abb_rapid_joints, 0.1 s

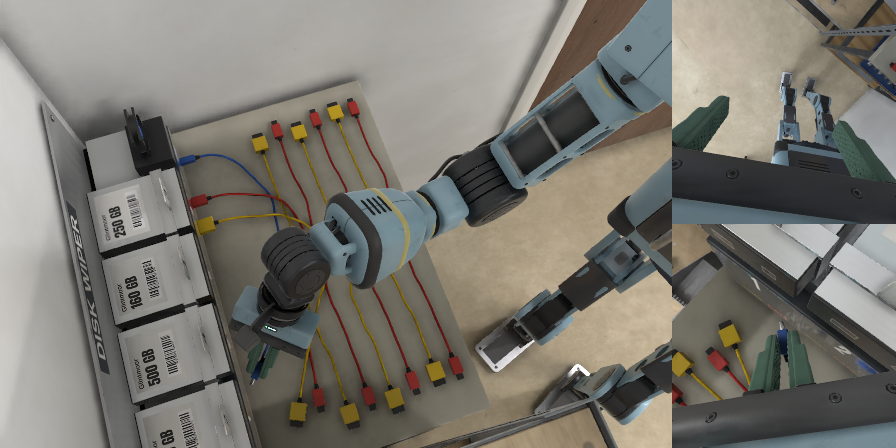R joints 35 11 11 79 23 -78 -41, 590 -350 70, 55 18 -81, 45 -88 11, 10. L joints 111 50 -74 129 114 -104 83, 293 200 385, 0 0 -100, 0 -100 0, 110. Torso joints 520. Camera 599 -167 1030, -23 -27 -93, -75 66 0
T_ROB_R: MoveAbsJ [35.1,10.7,10.7,79.1,22.5,-78.2,-41.0], vmax, fine, tool0;
T_ROB_R: g_MoveTo 9.6;
T_ROB_L: MoveAbsJ [110.8,50.2,-74.4,128.7,114.2,-104.1,82.9], vmax, fine, tool0;
T_ROB_L: g_MoveTo 110.0;
Set_torso [519.5];

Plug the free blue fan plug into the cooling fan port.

T_ROB_R: MoveAbsJ [32.1,12.7,15.3,85.2,20.9,-81.1,-34.7], vmax, fine, tool0;
T_ROB_R: g_MoveTo 0.0;
T_ROB_L: MoveAbsJ [110.9,50.2,-74.3,128.7,114.2,-104.1,82.9], vmax, fine, tool0;
